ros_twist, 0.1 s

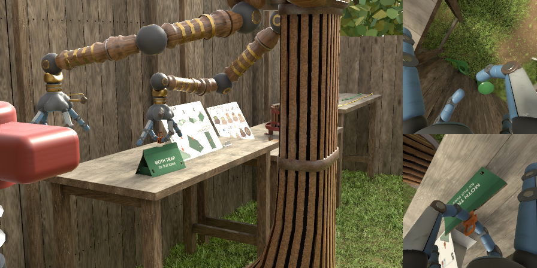R 556 137 144, 0 0 -100, 98 -20 0, 13, tips 0 -16 163, 143 0 160, 0 16 163, -141 0 162. L 677 704 250, 0 0 -100, -98 21 0, 46, tips 0 33 163, 146 0 157, 0 -33 163, -146 0 157. Base. Camera -731 2265 615, 44 -88 -17, -89 -45 -1

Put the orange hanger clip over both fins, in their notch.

right_twist: {linear: {x: 0.022, y: -0.013, z: -0.047}, angular: {x: 0.00, y: 0.00, z: 0.00}}
right_gripper: {position: 0.000}
right_thumb: {thumb_x: 0.000, thumb_y: 0.023, thumb_z: -0.014}
right_index: {index_x: 0.000, index_y: 0.000, index_z: 0.000}
right_middle: {middle_x: 0.000, middle_y: -0.015, middle_z: -0.007}
right_ring: {ring_x: 0.000, ring_y: 0.000, ring_z: 0.000}
left_twist: {linear: {x: 0.000, y: 0.000, z: 0.000}, angular: {x: 0.00, y: 0.00, z: 0.00}}
left_gripper: {position: 0.046}
left_thumb: {thumb_x: 0.000, thumb_y: 0.000, thumb_z: 0.000}
left_index: {index_x: 0.000, index_y: 0.000, index_z: 0.000}
left_middle: {middle_x: 0.000, middle_y: 0.000, middle_z: 0.000}
left_ring: {ring_x: 0.000, ring_y: 0.000, ring_z: 0.000}
cmd_vel: {linear: {x: 0.000, y: 0.000}, angular: {z: 0.00}}
